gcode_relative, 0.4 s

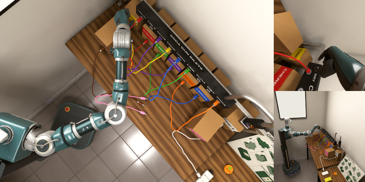R 765 -314 330, 63 -35 -69, 49 87 0, 16, tips 15 25 124, 15 69 125, 6 43 74, -10 40 66, -21 39 60. Base. Camera 343 -493 1338, 8 2 -100, 33 -94 1

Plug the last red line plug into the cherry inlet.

G91 G1 X3.7 Y-14.0 Z-15.6 A0.0 B0.0 C0.0 S4.0
M100 (thumb) 1.1 10.9 -2.0
M100 (index) 1.0 -10.8 -1.9
M100 (middle) 0.1 -0.2 -1.0
